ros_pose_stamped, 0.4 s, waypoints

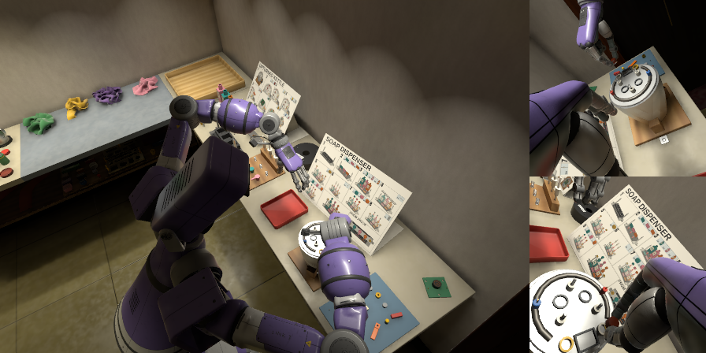R 488 -113 228, 0 0 -100, 74 67 0, 3, tips 15 34 124, 16 60 125, 7 45 64, -10 42 58. L 486 149 264, 0 0 -100, -17 98 0, 96, tips 15 12 123, 21 -106 124, 4 -106 125, -13 -107 122. Base. Camera 111 -538 1151, 25 63 -74, 87 -48 -11
right_pose: {position: {x: 0.4883, y: -0.1126, z: 0.2280}, orientation: {x: 0.408, y: 0.913, z: -0.002, w: 0.000}}
right_gripper: {position: 0.0033}
right_thumb: {thumb_x: 0.0152, thumb_y: 0.0340, thumb_z: 0.1239}
right_index: {index_x: 0.0159, index_y: 0.0595, index_z: 0.1251}
right_middle: {middle_x: 0.0067, middle_y: 0.0449, middle_z: 0.0640}
right_ring: {ring_x: -0.0099, ring_y: 0.0418, ring_z: 0.0577}
left_pose: {position: {x: 0.4863, y: 0.1488, z: 0.2640}, orientation: {x: -0.087, y: 0.996, z: 0.002, w: 0.001}}
left_gripper: {position: 0.0960}
left_thumb: {thumb_x: 0.0150, thumb_y: 0.0121, thumb_z: 0.1231}
left_index: {index_x: 0.0211, index_y: -0.1057, index_z: 0.1242}
left_middle: {middle_x: 0.0040, middle_y: -0.1062, middle_z: 0.1253}
left_ring: {ring_x: -0.0125, ring_y: -0.1069, ring_z: 0.1216}
base: {forward: 0.0000, left: 0.0000, turn_left: 0.000}

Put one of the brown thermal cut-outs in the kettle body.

right_pose: {position: {x: 0.4971, y: -0.0487, z: 0.1939}, orientation: {x: 0.490, y: 0.872, z: 0.000, w: -0.001}}
right_gripper: {position: 0.0000}
right_thumb: {thumb_x: 0.0159, thumb_y: 0.0411, thumb_z: 0.1220}
right_index: {index_x: 0.0170, index_y: 0.0523, index_z: 0.1230}
right_middle: {middle_x: 0.0067, middle_y: 0.0449, middle_z: 0.0639}
right_ring: {ring_x: -0.0098, ring_y: 0.0410, ring_z: 0.0584}
left_pose: {position: {x: 0.4864, y: 0.1487, z: 0.2647}, orientation: {x: -0.087, y: 0.996, z: 0.002, w: 0.002}}
left_thumb: {thumb_x: 0.0150, thumb_y: 0.0120, thumb_z: 0.1231}
left_index: {index_x: 0.0211, index_y: -0.1056, index_z: 0.1242}
left_ring: {ring_x: -0.0126, ring_y: -0.1069, ring_z: 0.1215}
base: {forward: -0.0002, left: 0.0001, turn_left: 0.000}
